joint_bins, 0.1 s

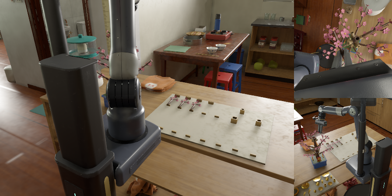R joints -28 22 71 22 84 92, 421 289 1187, -14 34 -93, 91 42 2, 10. Torso joints 543. Base. Camera -543 -474 1449, 76 48 -44, 52 -85 -3

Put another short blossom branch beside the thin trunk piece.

120 132 123 131 129 126 1 128 128 128 128
